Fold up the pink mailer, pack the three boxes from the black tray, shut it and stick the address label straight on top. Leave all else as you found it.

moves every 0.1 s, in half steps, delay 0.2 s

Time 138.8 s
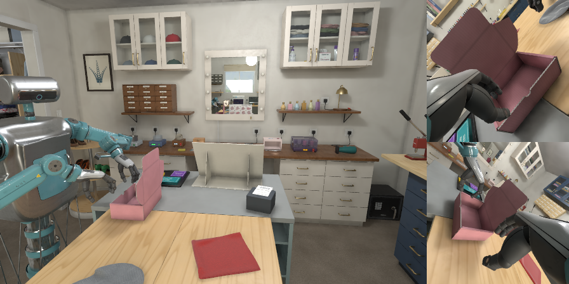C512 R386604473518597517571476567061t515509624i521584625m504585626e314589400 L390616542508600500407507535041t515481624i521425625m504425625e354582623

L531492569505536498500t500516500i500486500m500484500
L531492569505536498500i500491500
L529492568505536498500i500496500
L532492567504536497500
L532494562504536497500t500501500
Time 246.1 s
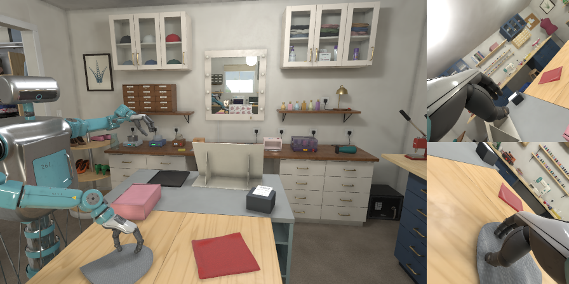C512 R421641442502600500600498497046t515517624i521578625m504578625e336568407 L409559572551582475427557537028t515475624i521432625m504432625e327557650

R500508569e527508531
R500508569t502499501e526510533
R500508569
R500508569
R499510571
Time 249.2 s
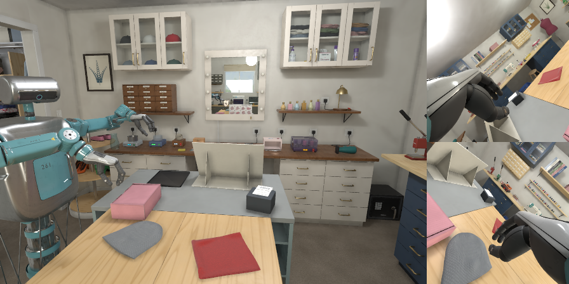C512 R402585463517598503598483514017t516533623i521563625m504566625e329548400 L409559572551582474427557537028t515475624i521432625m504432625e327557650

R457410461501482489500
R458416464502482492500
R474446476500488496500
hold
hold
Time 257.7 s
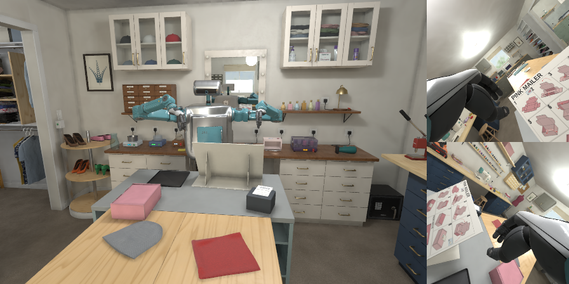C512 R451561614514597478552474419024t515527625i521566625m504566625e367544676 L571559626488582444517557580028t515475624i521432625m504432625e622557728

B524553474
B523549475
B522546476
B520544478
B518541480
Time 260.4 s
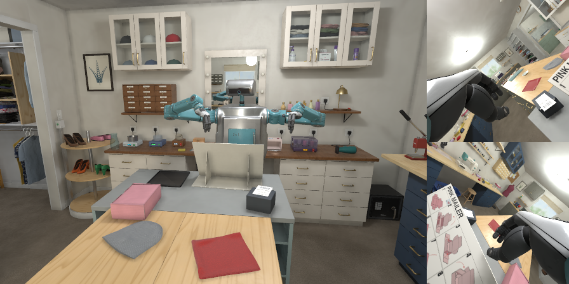C512 R488561601509597475534474410024t515527625i521566625m504566625e421544679 L606560585475581447534559574028t515475624i521432625m504432625e681559670

L452562434488510510500
L452562434487508509500
L450562433487508509500
L450564433488510510500
L452568439489508508500
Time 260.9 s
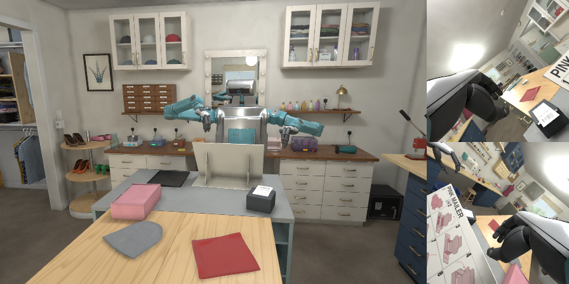C512 R488561601509597476534474410024t515527625i521566625m504566625e421544679 L591578565462572442535569563028t515475624i521431625m504432625e669577655

L457574448489506508500
L463584466493504505500
L469590485496504503500
L479582498
L487566505
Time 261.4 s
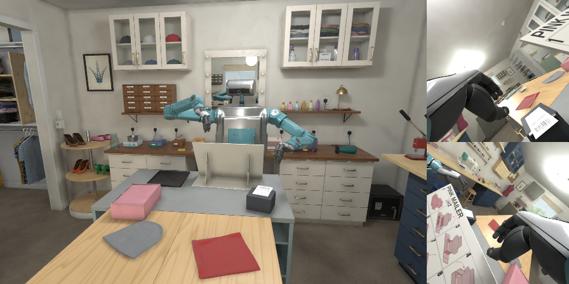C512 R488561601509597476534474410024t515527625i521566625m504566625e421544679 L579598551454565439534576555028t515475624i521431625m504432625e655592649

L491548505
L494534504
L495516502
hold
L500500500
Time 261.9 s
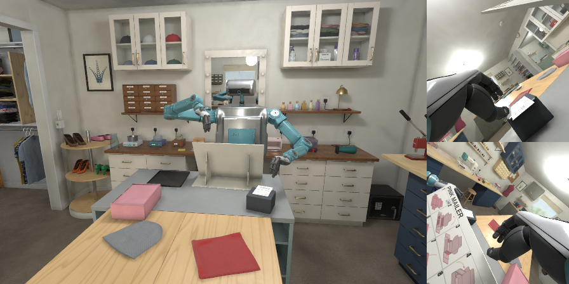C512 R488561601509597476534474410024t515527625i521566625m504566625e421544679 L576613552453564439534577554028t515475624i521431625m504432625e650600652

hold
L498504499497500501500
L488522501486500506500
L479542503476500513500
L472556502471500515500
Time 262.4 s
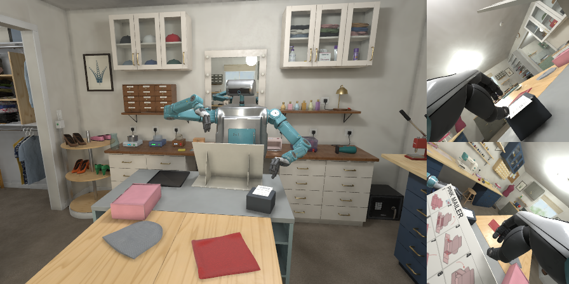C512 R488561601509597476534474410024t515527625i521566625m504566625e421544679 L575613552453562438533578553028t515475624i521431625m504432625e649601652

L470556497471498515500
L471544481479498510500
L472526466488500505500
L478510463
L485508471
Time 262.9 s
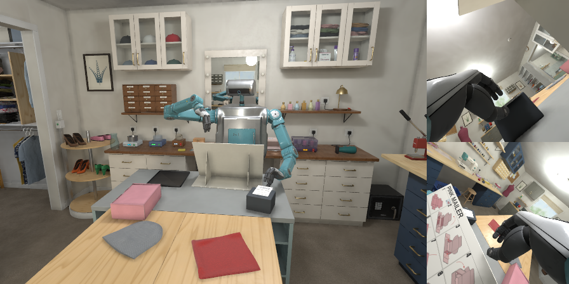C512 R488561601509597476534474410024t515527625i521566625m504566625e421544679 L568625549447541426524591534028t515475624i521431625m504432625e631615656

L492502485
hold
hold
L503502499t500498500i500502500m500502500
Lt500496500i500504500m500505500
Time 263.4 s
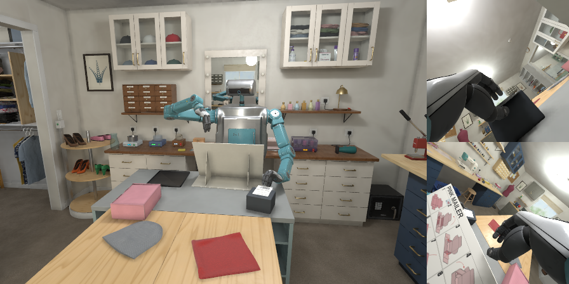C512 R488561601509597476534474410024t515527625i521566625m504566625e421544679 L565626544447540426523592533028t515475624i521431625m504432625e623612650

Li500504500
Lt500496500i500505500m500505500
Lt500497500i500505500m500505500
Lt500497500i500505500m500505500
Lt500497500i500505500m500505500
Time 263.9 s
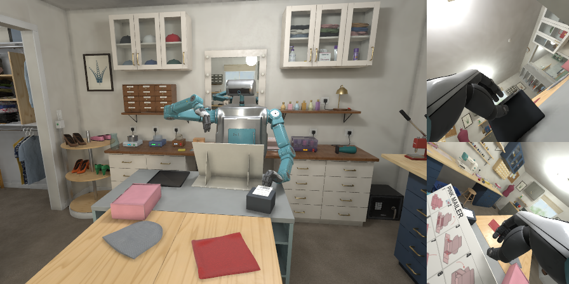C512 R488561601509597476534474410024t515527625i521566625m504566625e421544679 L565626544447540426523591533017t516470624i521437625m504438625e623612650

Lt499497500i500505500m500505500
Lt499497500i500505500m500505500
Lt500496500i500505500m500505500
Lt500496500i500505500m500505500
Lt500496500i500504500m500500499
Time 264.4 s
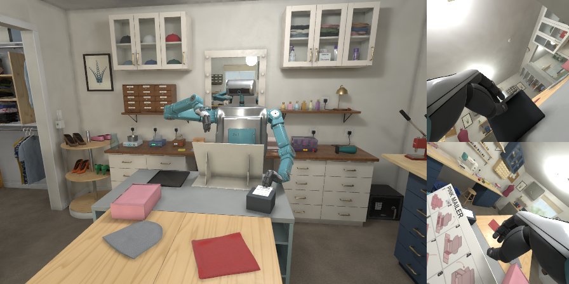C512 R488561601509597476534474410024t515527625i521566625m504566625e421544679 L565626544447540425523591533004t515465624i521445626m504446626e623612650

Lt500496500i500501499m500499499
Lt500498499i500503499m500503499
Lt501491497i499508497m500506499
Lt502485494i499514495m500508497
Lt502482493i498514494
Lm501508496
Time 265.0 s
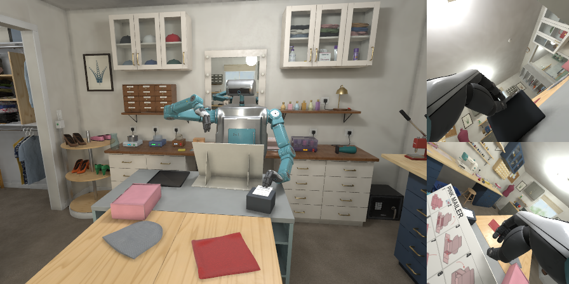C512 R488561601509597476534474410024t515527625i521566625m504566625e421544679 L565626544447540425523592533000t515462624i521448626m504448626e623612650

hold
hold
hold
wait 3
L501486498497500501500
L499468497491500505500
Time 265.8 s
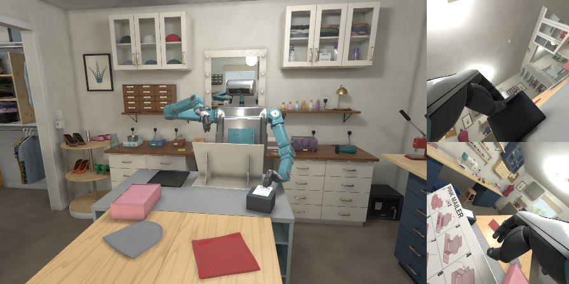C512 R488561601509597476534474410024t515527625i521566625m504566625e421544679 L565626544447540425523592532000t515461624i518450625m504449625e623612650

L499458493488498505500
L497454492490500506500
L496454489491500505500
L495456488492500503500
L495458488494500504500t501484493
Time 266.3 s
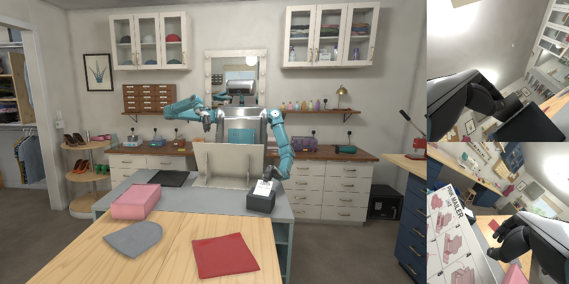C512 R488561601509597476534474410024t515527625i521566625m504566625e421544679 L564615542446531422519595525000t515460623i518450625m504450625e623611649

L496456489494500504500
L502454492495500502500
L507456495495500502500
L509458495
L514454494496500503500
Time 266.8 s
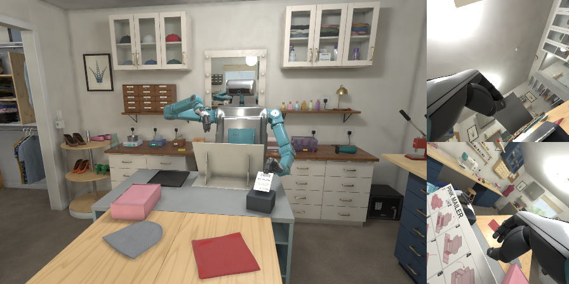C512 R488561601509597476534474410024t515527625i521566625m504566625e421544679 L564603540445526421517597520000t515460623i518450625m504450625e623608646

L532442485
L552432476
L562426482
R500500500 L565428494
L561438526
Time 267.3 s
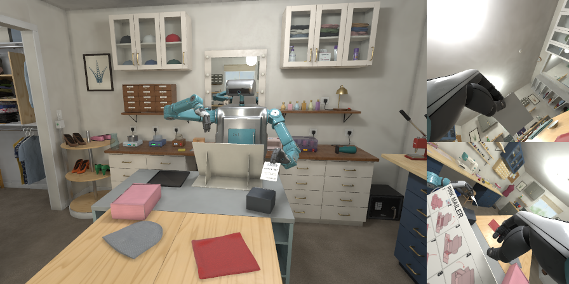C512 R488561601509597476534474410024t515527625i521566625m504566625e421544679 L573589536445524420516597518000t515460623i518450625m504450625e629604644

L558450555
L553460573
L551462578t500484494i502513495
L550464580
L549466582i500511495
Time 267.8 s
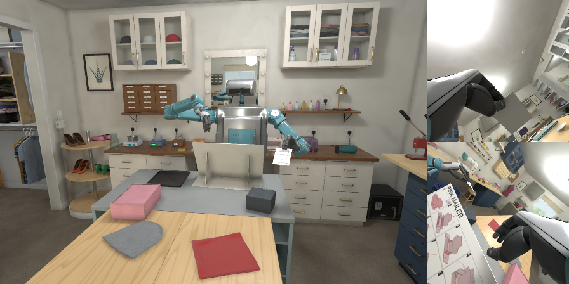C512 R488561601509597476534474410024t515527625i521566625m504566625e421544679 L590574550445525420516597519000t515460623i520450625m504450625e652600654

L550466580i497507497
L550464580
L550464580i499509496m500507496
L550466580
L551466578
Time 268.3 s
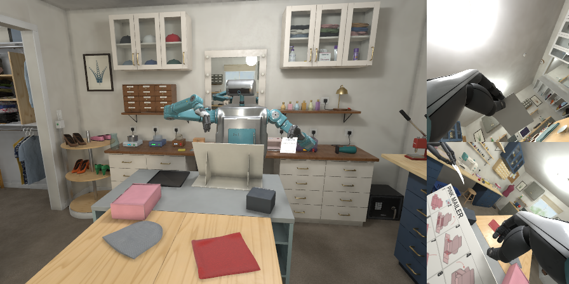C512 R488561601509597476534474410024t515527625i521566625m504566625e421544679 L601565570445525420516597518000t514460623i521450625m504450625e665598669

L546468574
L529478545
L511492514
hold
hold
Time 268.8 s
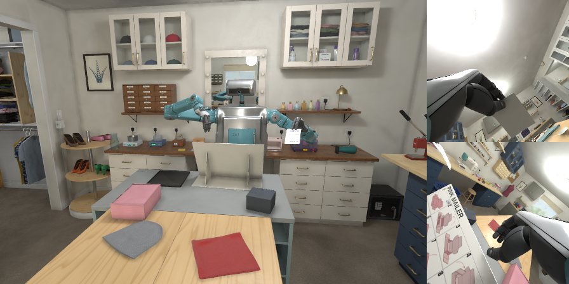C512 R488561601509597476534474410024t515527625i521566625m504566625e421544679 L611558587444525421516597518000t514460623i521450625m503450625e676592687

hold
hold
B500499501
B498496502
Lt502484494 B496492504
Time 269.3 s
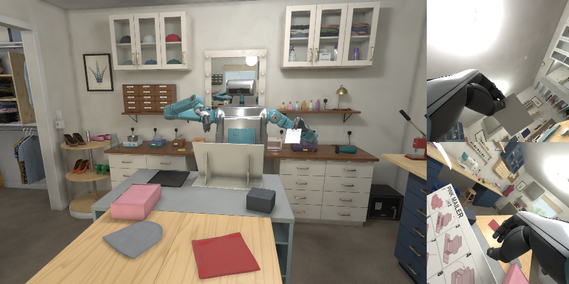C512 R488561601509597476534474410024t515527625i521566625m504566625e421544679 L612558586445524420516597518000t514460623i521450625m503450625e676592688

B494487506
B493482508
B491478511
B490474513
B488470515
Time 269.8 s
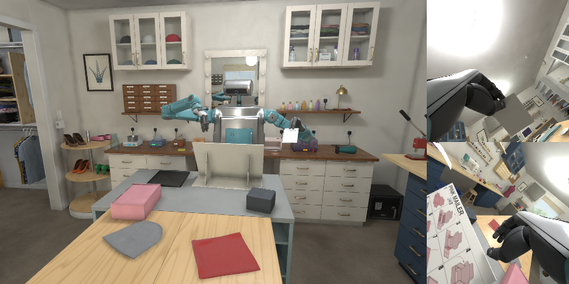C512 R484561602509597476536474410024t515527625i521566625m504566625e417544679 L608558591446524419516597519000t514460623i521450625m503450625e671592693

B486466517
B484462518
B483458520
B482454522
B481451524
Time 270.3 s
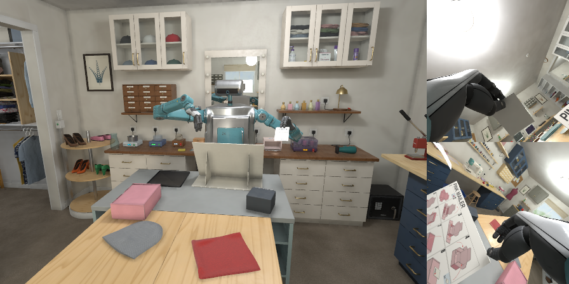C512 R473561607511597476542474413024t515527625i521566625m504566625e402544679 L598558603452524416514597519000t514460623i521450625m503450625e655592708

B480449525
B479446527
B478443528
B476441529
B476438530
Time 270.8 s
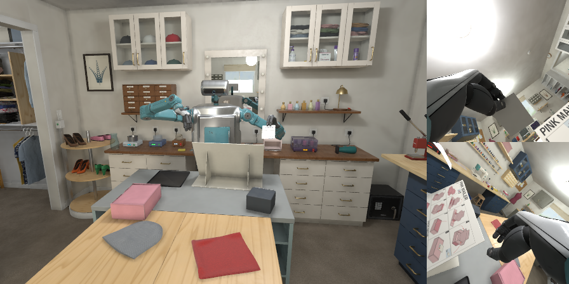C512 R454561613513597478551474418024t515527625i521566625m504566625e374544676 L579558623461524411512597521000t514460623i521450625m503450625e622592735

B475436531
B475435531
B474434532
Lt503485494i499511495m502508495 B474433533
B474432533
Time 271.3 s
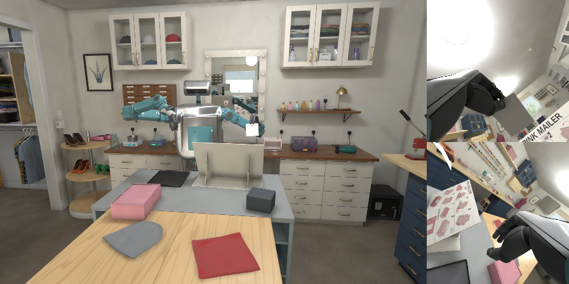C512 R434561617516597479559474424024t515527625i521566625m504566625e351544672 L557558640471524407510597522000t514460623i521450625m503450625e592592754

B474432533
Li497509496m500509495 B473432533
B473432533
B474432533
Li499511495 B474433533
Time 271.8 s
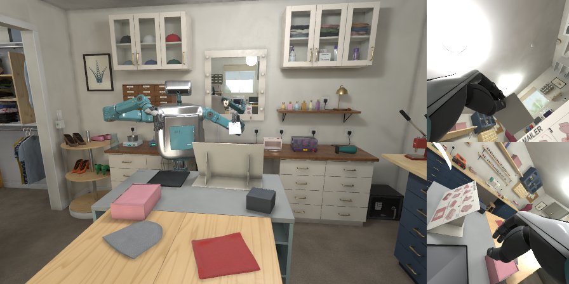C512 R411561619518597482569474432024t515527625i521566625m504566625e321544663 L530558658483524404507597523000t515460623i521450625m505450625e550592775

B475434532
B475435531
B475437531
B476439530
B477442529
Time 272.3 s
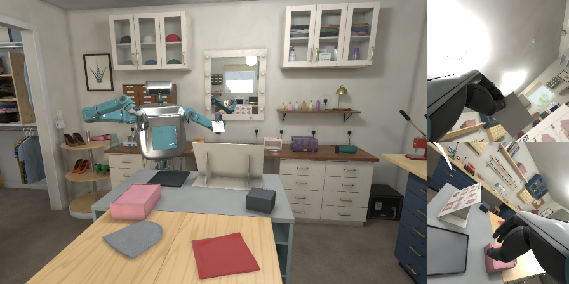C512 R386561618521597484577474442024t515527625i521566625m504566625e288544648 L498558672496524403504597524000t515460623i520450625m505451624e497592792

B478444527
B479447526
B480449525
B481453523
B483456521
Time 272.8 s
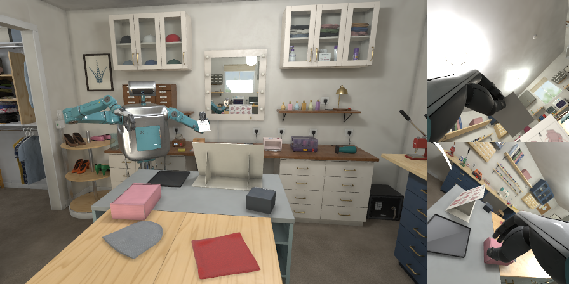C512 R368561615522597486583474450024t515527625i521566625m504566625e270544637 L475558680505524403502597524000t515460623i520450625m505451624e467592798

B484460520
B485463518
B487467516
B488471514
B490476512
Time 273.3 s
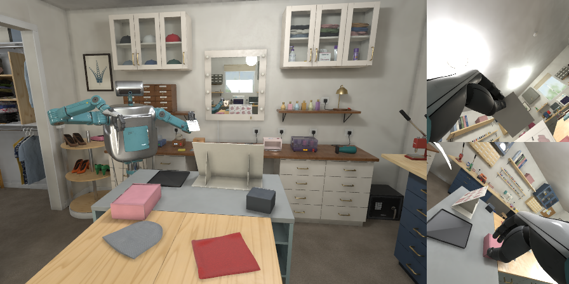C512 R355561611523597488586474456024t515527625i521566625m504566625e254544625 L456558684513524404500597524000t515460623i520450625m505451624e437592802

B492480510
B493484508
B495489505
B497493503
hold
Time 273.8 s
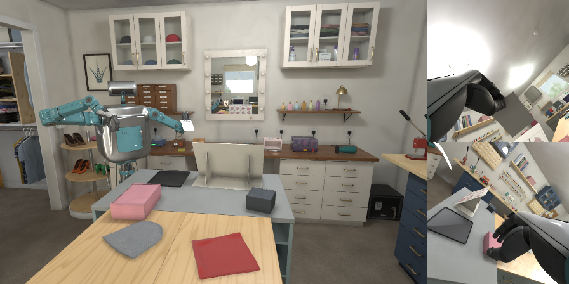C512 R348561609524597489588474460024t515527625i521566625m504566625e246544618 L446558686517524404499597524000t515460623i520450625m505451624e421592803

B501497502
B502493504
B504487506
B506482509
B507477511
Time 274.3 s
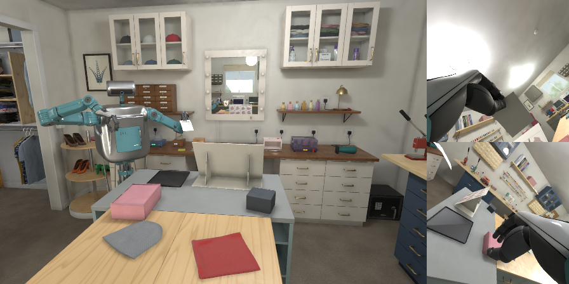C512 R347561608524597489588474461024t515527625i521566625m504566625e245544615 L444558686518524405498597524000t515460623i520450625m505451624e418592802

B509472514
B511468516
B512464519
B513459521
B515455523
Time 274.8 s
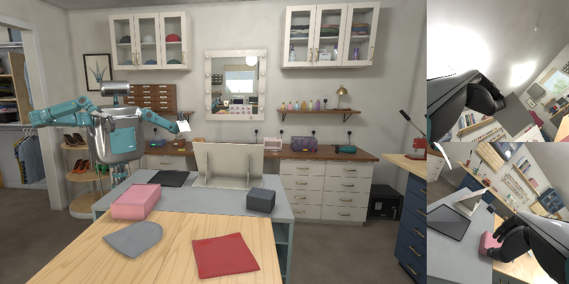C512 R346561596524597490590474465024t515527625i521566625m504566625e243544600 L439558679523524406497597524000t515460623i520450625m505451624e407592795

B517451524
B518448526
B519445528
B520442529
Lt503484494i500510496 B520439531
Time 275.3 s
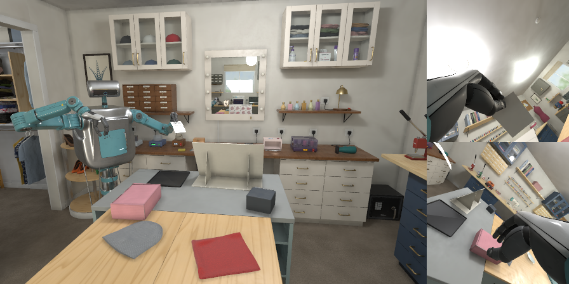C512 R345561575525597493593474474024t515527625i521566625m504566625e243544571 L430558666531524408495597524000t515460623i520450625m505451624e388592780

B521437532
B523436533
B524434533
B524432534
Li498509497 B523432535
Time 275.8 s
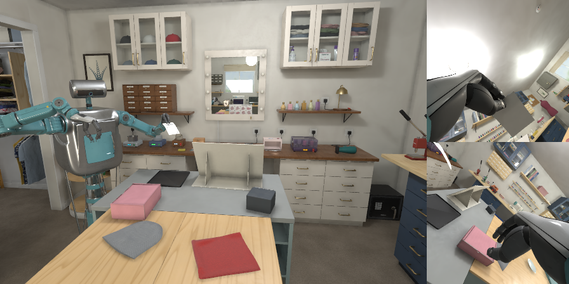C512 R347561545526597496596474487024t515527625i521566625m504566625e247544524 L419558647544524413492597523000t516460623i522449625m505451624e360592752

B523432535
B524431535
Li498510496m499507496 B524431535
B524432534
B523434534
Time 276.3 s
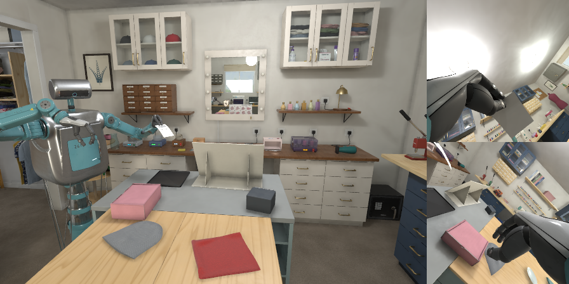C512 R353561519526597499597474499024t515527625i521566625m504566625e255544490 L411558629554524419489597522000t516460624i522449626m505451624e343592729

Li499511495m501506497 B523435533
B522437532
B521439531
B520442530
B519445528
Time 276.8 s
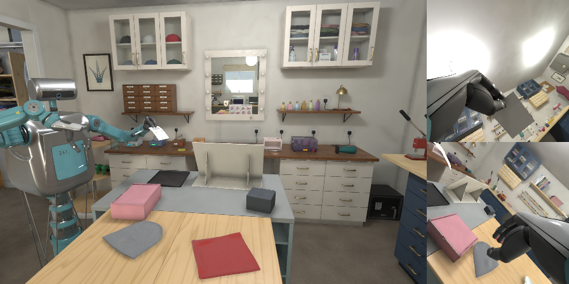C512 R362561492526597503596474511024t515527625i521566625m504566625e269544450 L406558609564524427486597520000t515460623i521449625m504450625e325592699

B518448526
B516451525
B515454523
B514458521
B512463519
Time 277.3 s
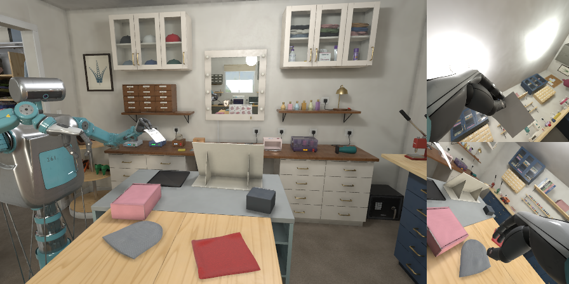C512 R372561472525597506594474521024t515527625i521566625m504566625e284544420 L404558592571524434484597519000t515460623i521449625m504450625e313592673

B511468516
B509472514
B507477512
B506482509
B505487506
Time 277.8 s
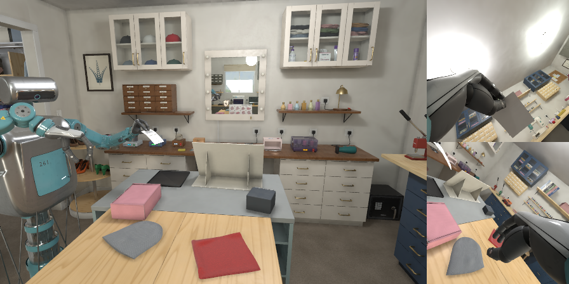C512 R380561458525597507593474527024t515527625i521566625m504566625e297544398 L403558581575524439483597518000t515460623i521449625m504450625e307592653

B503491504
hold
hold
hold
hold
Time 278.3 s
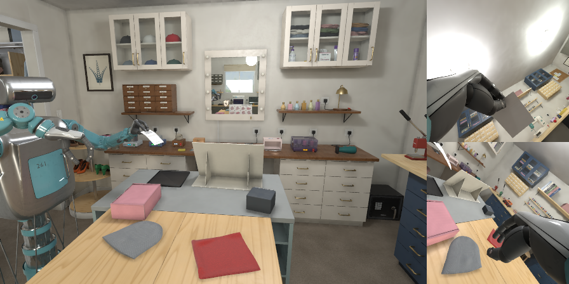C512 R381561456525597508592474529024t515527625i521566625m504566625e300544394 L403558579576524440483597517000t515460623i521449625m504450625e306592649

hold
hold
hold
hold
hold
hold
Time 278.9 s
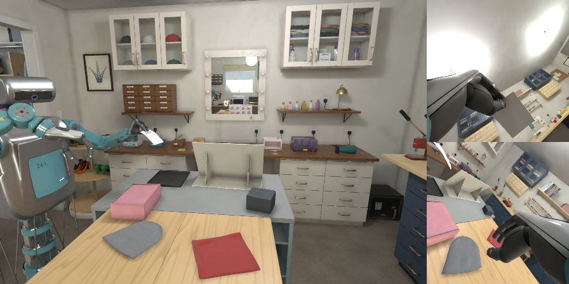C512 R381561456525597508592474529024t515527625i521566625m504566625e300544394 L403558579576524440483597517000t515460623i521449625m504450625e306592649

Lt502485494m501507495e500510496
hold
hold
Le499510493
hold
hold
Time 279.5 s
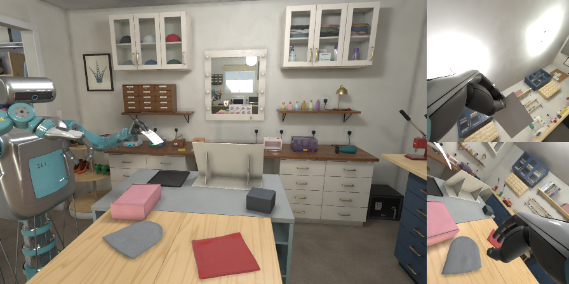C512 R381561456525597508592474529024t515527625i521566625m504566625e300544394 L403558579576524440483597517000t515460623i521449625m505450624e306593648

Le501510494
L499506493500498500500
L494526468500492500500
L486548442500488500500
L483558429500484500500e497550461
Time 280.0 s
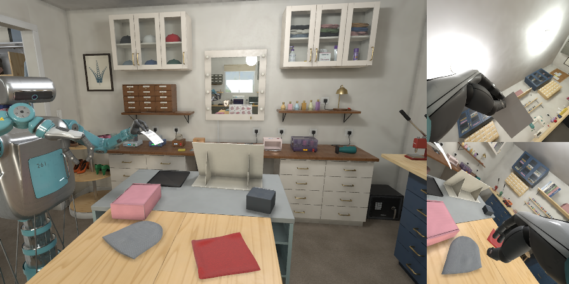C512 R381561456525597507592474529024t515527625i521566625m504566625e300544394 L403559578577524441483597517000t516460623i521449625m505450624e306598645

R504508506500496500500 L484558428500484500500
R517534533496484503500 L484556428500484500500
R531562560494470508500 L486558429502486501500
R538576572493464510500 L486560429502486501500
R538578572494462508500 L486560429500484500500
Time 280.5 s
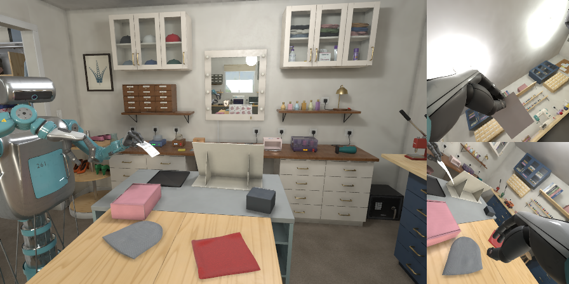C512 R383564459524597508591475533024t515527625i521566625m504566625e302544395 L399572561584524451481597514000t516460623i521449625m505450624e305610635

R535576573495462506500 L484558428500484500500
R535576573494464508500e569518545 L484558428502486501500e453552388
R537576574492464507500 L483560429501486503500e443540381
R537576574492464507500 L485560430499484502500e451524396
R536576571494464508500 L488562429500486500500e489508446
